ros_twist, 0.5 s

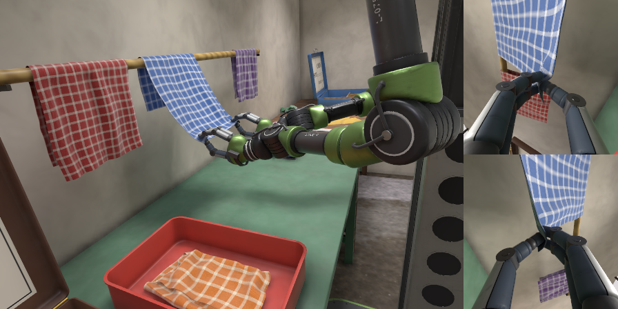R 502 -99 288, 96 2 29, -29 0 96, 0, tips 0 -3 145, 12 5 147, -12 5 148. L 499 110 290, 96 2 29, 29 0 -96, 0, tips 0 3 145, 12 -4 147, -12 -5 147. Base. Camera 12 793 521, 48 -81 -33, -88 -47 -10

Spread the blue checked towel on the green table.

right_twist: {linear: {x: -0.099, y: -0.002, z: -0.030}, angular: {x: -0.01, y: 0.23, z: 0.00}}
right_gripper: {position: 0.000}
right_thumb: {thumb_x: 0.000, thumb_y: 0.000, thumb_z: 0.000}
right_index: {index_x: 0.000, index_y: 0.000, index_z: 0.000}
right_middle: {middle_x: 0.000, middle_y: 0.000, middle_z: 0.000}
left_twist: {linear: {x: -0.101, y: 0.000, z: -0.034}, angular: {x: 0.00, y: 0.24, z: -0.01}}
left_gripper: {position: 0.000}
left_thumb: {thumb_x: 0.000, thumb_y: 0.000, thumb_z: 0.000}
left_index: {index_x: 0.000, index_y: 0.000, index_z: 0.000}
left_middle: {middle_x: 0.000, middle_y: 0.000, middle_z: 0.000}
cmd_vel: {linear: {x: 0.000, y: 0.000}, angular: {z: 0.000}}
